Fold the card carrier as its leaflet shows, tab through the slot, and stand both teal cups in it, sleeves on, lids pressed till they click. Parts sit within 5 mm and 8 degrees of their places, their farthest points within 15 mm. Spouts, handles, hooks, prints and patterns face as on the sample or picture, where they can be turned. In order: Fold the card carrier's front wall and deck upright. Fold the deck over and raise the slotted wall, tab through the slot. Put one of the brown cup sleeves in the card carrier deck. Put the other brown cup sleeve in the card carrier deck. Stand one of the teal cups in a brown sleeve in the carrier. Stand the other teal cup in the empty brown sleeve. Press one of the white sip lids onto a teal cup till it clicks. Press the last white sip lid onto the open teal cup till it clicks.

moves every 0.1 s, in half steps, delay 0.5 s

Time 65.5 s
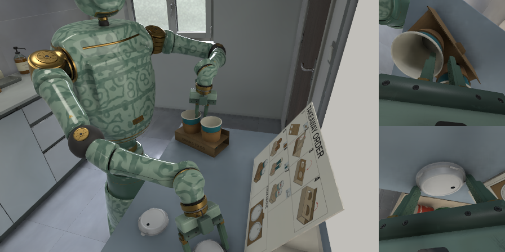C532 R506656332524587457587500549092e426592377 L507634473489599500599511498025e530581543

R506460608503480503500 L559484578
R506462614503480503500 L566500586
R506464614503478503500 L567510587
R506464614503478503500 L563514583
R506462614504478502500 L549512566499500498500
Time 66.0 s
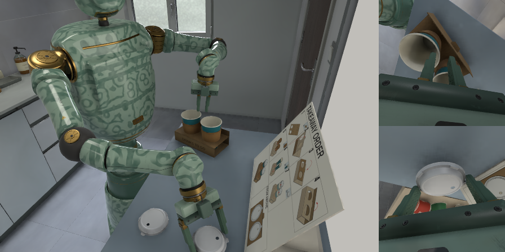C532 R507648340526587459584500554091e421591373 L510624477489599499599511498025e531575548

R506462614504478502500 L535508547
R507464613503478503500 L518504524
R507464613501478502500
R507462613502478499500 L500500500
R504462612502480499500
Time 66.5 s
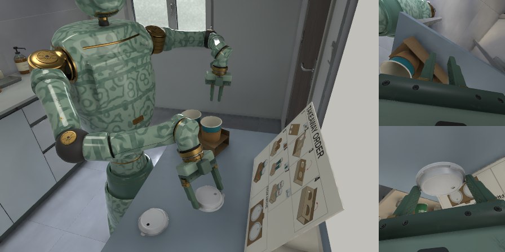C532 R508638368532588465573501568091e420592373 L526623498489599499599511498025e523569570

R504462612500480500500
R507462613500478500500
R507464613500478500500
R506466611502478499500
R504476612500478497500
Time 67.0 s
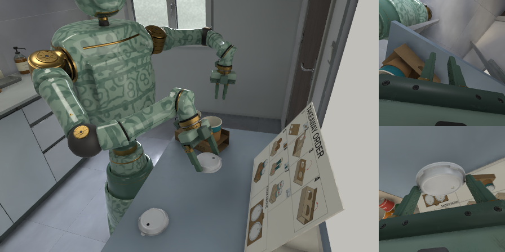C532 R510628397537589473558500581091e427590377 L531625505489599499599511498025e520567575

R506486614500478497500
R506500611500480497500
R505510601500480497500
R503516577500484497500
R501516550499490498500
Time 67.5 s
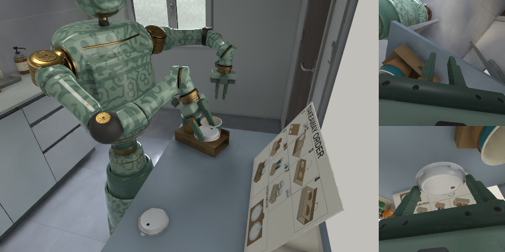C532 R512619427542589480542500591091e439586387 L531625505489599499599511498025e520567575

R500510524
hold
hold
hold
hold
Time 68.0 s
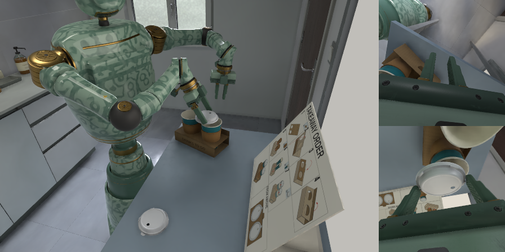C532 R513619453547588488525500597091e448586401 L531625505489599499599511498025e520567575

hold
R499500498
R497500497
hold
hold
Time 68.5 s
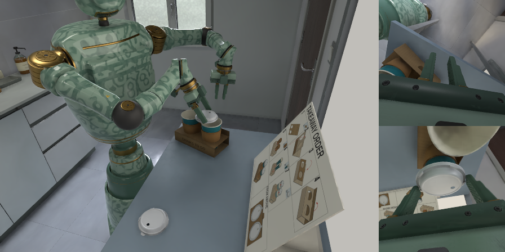C532 R513621456547587488523501597091e449587403 L531625505489599499599511498025e520567575

hold
R506500500502498499500
R513502500
R520506496502496499500
R520510496
R516510497
R507510499500498500500
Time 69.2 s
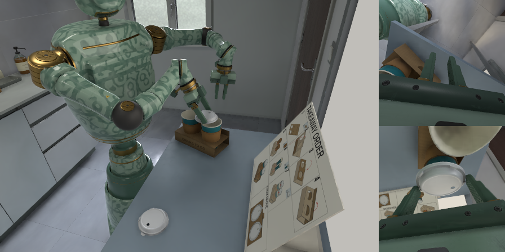C532 R513621456547587488523501597091e449587402 L531625505489599499599511498025e520567575

R503512500
R500514500
R498514501
R497514500
R498520501
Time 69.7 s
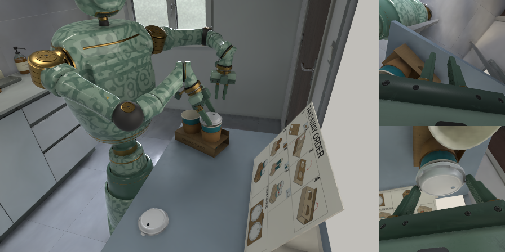C532 R518623455548587490521500598091e449588403 L531625505489599499599511498025e520567575

R500522500
R500522500
R500522500
R500524500503500503500
hold
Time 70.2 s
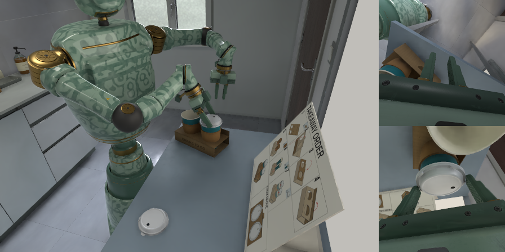C532 R518626455548587490520500598092e448590404 L531625505489599499599511498025e520567575

hold
R500518500
R500512500
R498506501
R498500501503500503518
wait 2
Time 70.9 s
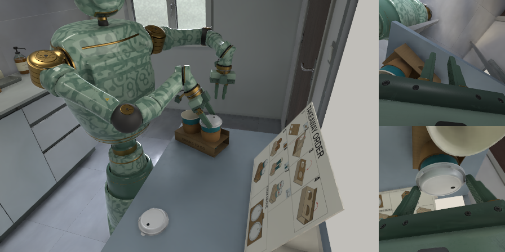C532 R518626455549586490520500598092e448590403 L531625505489599499599511498025e520567575

hold
R497496500
R499488498e500500503
R500478497
R495462488500498503500
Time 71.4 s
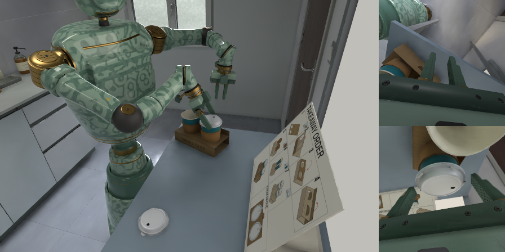C532 R518626455548587490520500598110e448590403 L531625505489599499599511498025e520567575

R487450472498498504500
R472454445499496508500
R457468426500494513500
R449488410500494516500
R445504402499494517500e445502424
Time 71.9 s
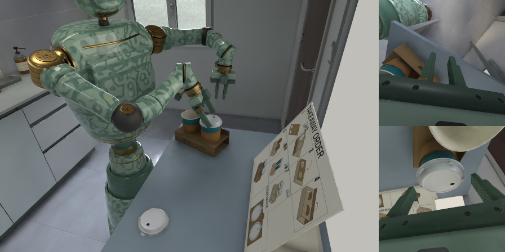C532 R518623455548587491520499598110e448590403 L531625505489599499599511498025e520567575

R444522401499492517500
R442534402500492516500
R443540404500492516500
R442542405502492517500
R445542405502492517500e425520459
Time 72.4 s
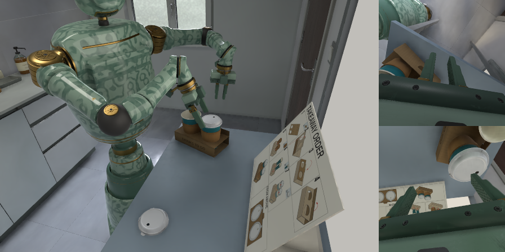C532 R508615438540591493516501599110e443583390 L531625505489599499599511498025e520567575

R446542407500492516500
R446542407500492516500
R445542405500492516500
R445542405500494516500
R446542407500494516500
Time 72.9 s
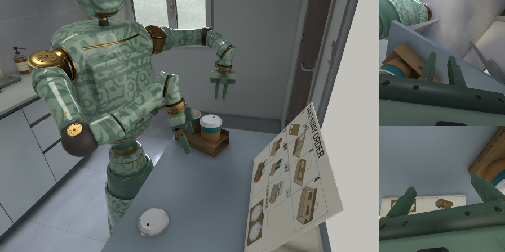C532 R494624412527596496508502600110e424587373 L531625505489599499599511498025e520567575

R445542408502492514500
R446540407502492514500
R449538410502492514500
R454534419502492514500
R463526439501494510500
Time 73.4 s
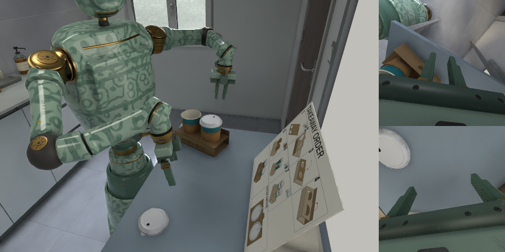C532 R480635388514599498501502600110e406591366 L531625505489599499599511498025e520567575

R476516460500498506500
R487508482
hold
hold
hold
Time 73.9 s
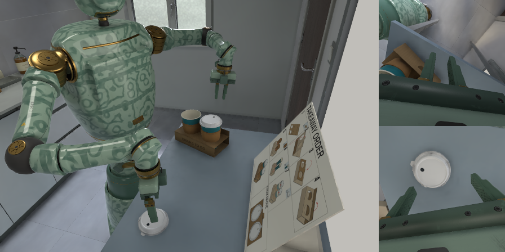C532 R467645365501600501493499600110e394591363 L531625505489599499599511498025e520567575

hold
hold
R501500502
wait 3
R500506500500498500500
R500514500
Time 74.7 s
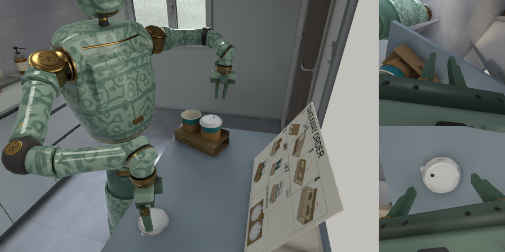C532 R464647362500600501493499600110e392591363 L531625505489599499599511498025e520567575

R500526500
R500536500
R500538500
R500534500
R500522500
R498514501
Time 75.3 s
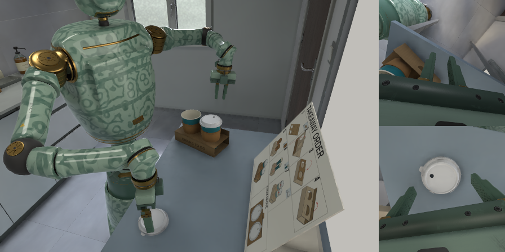C532 R465649362500600501492499600110e392592363 L531625505489599499599511498025e520567575

hold
hold
hold
R500498500500500500494
hold
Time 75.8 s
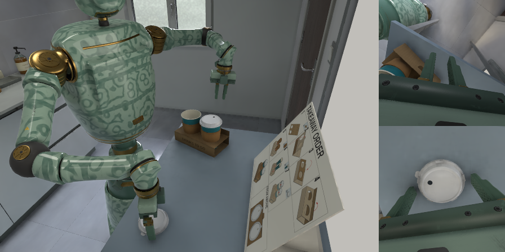C532 R465657361500600501492499600110e393596365 L531625505489599499599511498025e520567575

R500500500500500500494
hold
R498500501500500500494
hold
R500498500500500500494
hold
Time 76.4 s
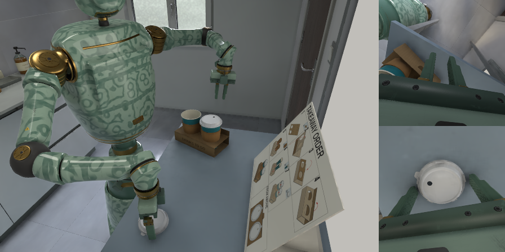C532 R465657362500600501492499600104e393596365 L531625505489599499599511498025e520567575

hold
hold
R498492501
R500482503500502500500
R502470509498508501500
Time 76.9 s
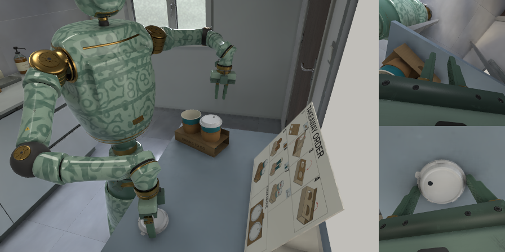C532 R465657362500600501492499600093e393596365 L531625505489599499599511498025e520567575

R506464519498516501500
R510466533500526500500
R512470542500534500500
R515474545500538500500
R515476545500540500500e518498503
R515480548500540500500
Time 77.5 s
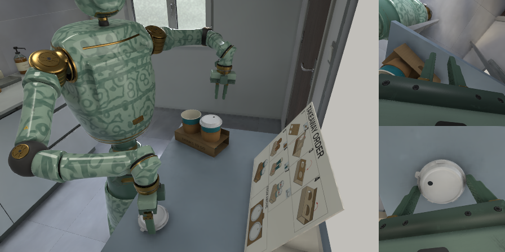C532 R465653363500600500496500600093e393595365 L531625505489599499599511498025e520567575

R515480548500540500500
R515478548500540500500
R514478546500540500500
R514480546500540500500
R515480545500540500500
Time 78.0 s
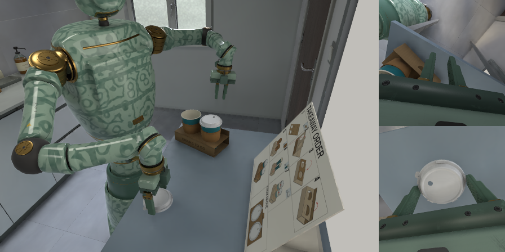C532 R469646374500600500528500596093e396592364 L531625505489599499599511498025e520567575

R515480545500540500500
R515478548500538500500
R515480548501538502500
R515478548501540502500
R515478545500540500500
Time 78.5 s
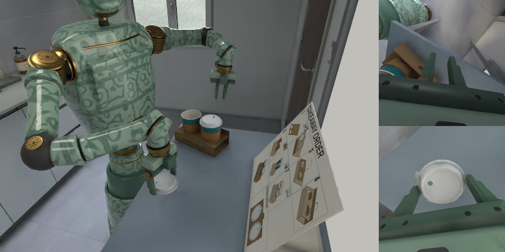C532 R473641386500600500560500580093e403590364 L531625505489599499599511498025e520567575

R514478546500540500500
R514480546500540500500
R515480545500540500500
R515480545500540500500
R515478548500540500500
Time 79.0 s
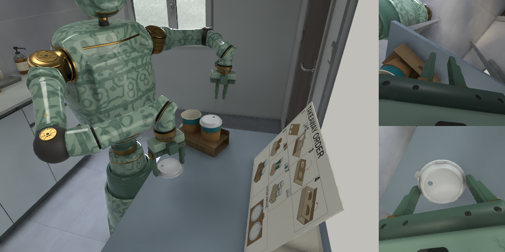C532 R477636398500600500584500554093e411586366 L531625505489599499599511498025e520567575

R515478548502538499500
R514478546500538500500
R515478545500540500500
R514480546500540500500
R515480548500540500500e536478524
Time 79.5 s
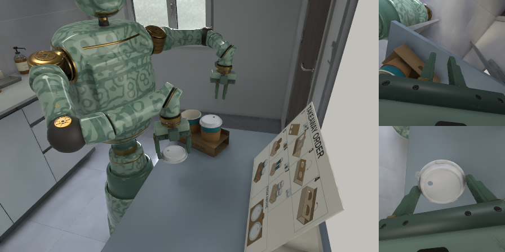C532 R481631410500600500598500521093e421580368 L531625505489599499599511498025e520567575

R514478546500540500500e535478525
R515478545500540500500
R515478545500538500500
R515480548500538500500
R515480548500540497500
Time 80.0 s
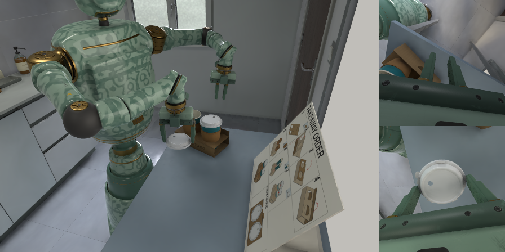C532 R485625422500600500599500485093e430573373 L531625505489599499599511498025e520567575

R514480546500540497500
R514478544500540500500
R515480545500538500500
R516484547500538500500
R515490548500540500500
